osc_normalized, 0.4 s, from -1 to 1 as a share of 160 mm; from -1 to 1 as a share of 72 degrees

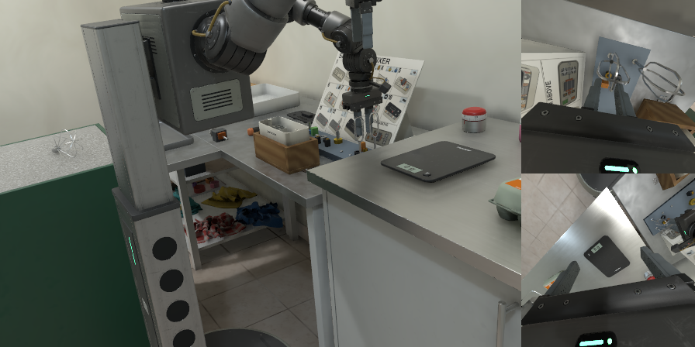R 380 -259 400, 0 0 -100, 46 89 0, 110. L 556 -25 94, 0 -3 -100, -100 1 0, 25. Base. Camera -366 -1213 568, 40 84 -36, 88 -47 -12

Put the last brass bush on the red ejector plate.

[0.000, 0.000, 0.000, 0.000, 0.000, 0.000, -1.00, -0.003, -0.004, -0.086, 0.001, 0.010, -0.001, 0.55, 0.000, 0.000, 0.000]
